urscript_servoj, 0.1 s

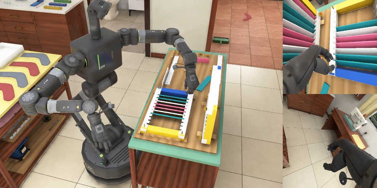R joints 62 77 -64 118 50 -73 66, 455 -390 140, 0 0 -100, 93 -37 0, 50, tips 15 14 124, 24 79 126, 6 80 126, -10 40 66, -21 39 59. L joints 87 49 -87 87 84 -75 6, 515 273 130, -32 22 -92, -79 47 39, 17, tips 15 -31 125, 23 -63 126, 7 -63 126, -10 -40 66, -21 -39 59. Torso joints 296. Base. Camera 1181 -907 1171, -52 58 -63, 76 65 -3
servoj([1.0873, 1.3494, -1.1171, 2.0528, 0.8644, -1.2715, 1.1531]) # right
rq_move(121) # right
set_thumb([0.015, 0.014, 0.124]) # right
set_index([0.024, 0.079, 0.126]) # right
set_middle([0.006, 0.080, 0.126]) # right
set_ring([-0.010, 0.040, 0.066]) # right
set_little([-0.021, 0.039, 0.059]) # right
servoj([1.5189, 0.8627, -1.5110, 1.5110, 1.4654, -1.3157, 0.1110]) # left
rq_move(210) # left
set_thumb([0.015, -0.031, 0.125]) # left
set_index([0.023, -0.063, 0.126]) # left
set_middle([0.007, -0.063, 0.126]) # left
set_ring([-0.010, -0.040, 0.066]) # left
set_little([-0.021, -0.039, 0.059]) # left
set_torso([0.296])
set_base([0.000, 0.000, 0.0000])

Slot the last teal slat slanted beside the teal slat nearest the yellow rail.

servoj([1.0885, 1.3489, -1.1164, 2.0537, 0.8644, -1.2737, 1.1531]) # right
rq_move(122) # right
servoj([1.4844, 1.0185, -1.4795, 1.5466, 1.4498, -1.2293, 0.1262]) # left
rq_move(209) # left
set_thumb([0.015, -0.030, 0.124]) # left
set_index([0.023, -0.064, 0.126]) # left
set_little([-0.021, -0.039, 0.060]) # left
set_base([0.000, 0.000, -0.0002])
